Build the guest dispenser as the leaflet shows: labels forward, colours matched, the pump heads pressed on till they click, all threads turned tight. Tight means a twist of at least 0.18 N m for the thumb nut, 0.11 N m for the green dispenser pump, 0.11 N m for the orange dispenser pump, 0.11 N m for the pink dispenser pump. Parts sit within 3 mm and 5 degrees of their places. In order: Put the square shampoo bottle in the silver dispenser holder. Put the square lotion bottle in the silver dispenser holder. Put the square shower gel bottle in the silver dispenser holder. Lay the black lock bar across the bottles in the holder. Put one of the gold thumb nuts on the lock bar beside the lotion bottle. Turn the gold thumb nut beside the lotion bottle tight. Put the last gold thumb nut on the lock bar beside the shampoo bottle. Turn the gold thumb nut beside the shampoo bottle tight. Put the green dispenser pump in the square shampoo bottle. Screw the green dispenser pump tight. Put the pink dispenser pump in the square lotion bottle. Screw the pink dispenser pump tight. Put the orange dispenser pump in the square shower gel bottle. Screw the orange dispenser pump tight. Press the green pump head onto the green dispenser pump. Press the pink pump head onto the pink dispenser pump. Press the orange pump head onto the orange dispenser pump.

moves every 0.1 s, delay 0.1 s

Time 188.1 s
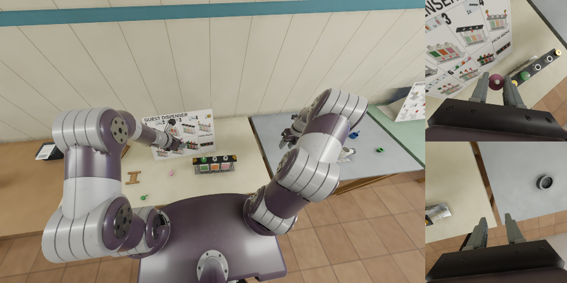C556 R600664356499600499600501504038e574558314 L468656359535584542576501435032e451552295

L556496493500516499500
L555496493500516499500
L555496492500516499500
L555496492500516499500
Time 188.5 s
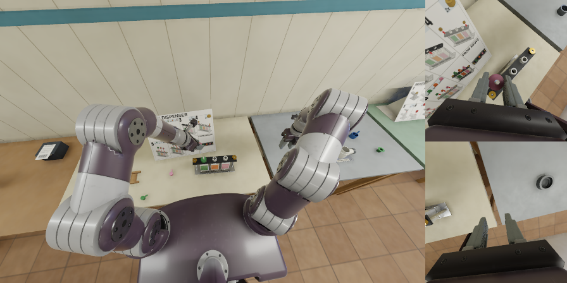C556 R600664356499600499600501504038e574557314 L492655356543584532559501419032e460551297

L555495493500516499500
L554495493500516499500
L550497493500515499500
L537503494500511498500
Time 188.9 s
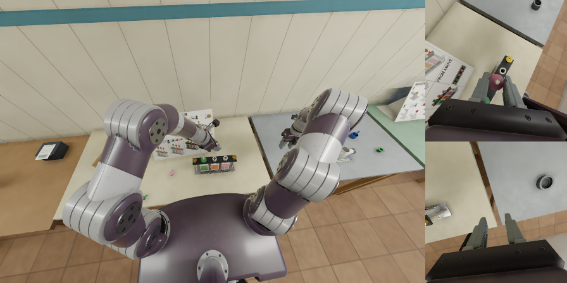C556 R600664356499600499600501504038e574557314 L515654354549584522540501408032e470553300

L522508496500507498500
L509506498
hold
hold
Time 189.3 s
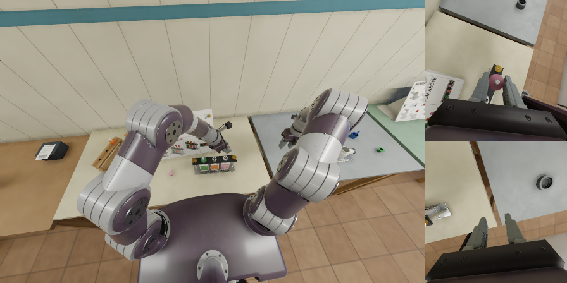C556 R600664356499600499600501504038e573557314 L523657352552584517531500405032e473556302

hold
hold
hold
hold
L498499498
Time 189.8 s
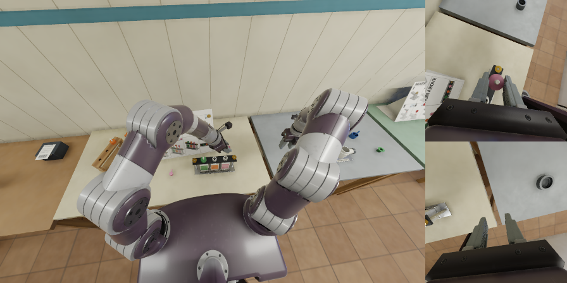C556 R600664356499600499600501504038e573557314 L523657353552584517531500405032e473556302

hold
hold
hold
L499508499501500500500
L499517499
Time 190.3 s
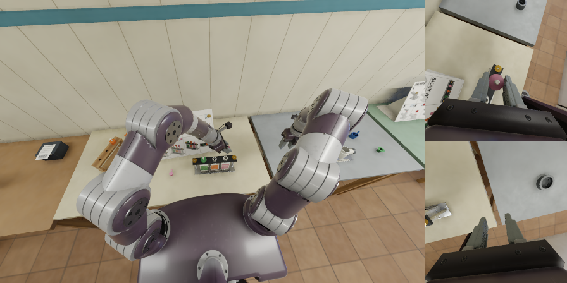C556 R600664356499600499600501504038e574557314 L523657352552584517531500405032e473556302

L499525499501500500500
L498528499
L498530499
L499529499
